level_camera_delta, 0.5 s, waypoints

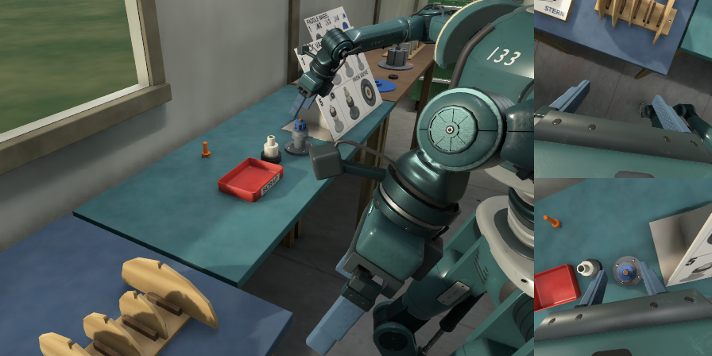R 93 408 1078, -37 89 27, 59 0 81, 57. L 70 317 295, -41 91 4, 37 12 92, 110. Base. Camera 538, 0 51 86, 100 1 0

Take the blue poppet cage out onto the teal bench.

R501504502500501500500 L500500500 B500500500
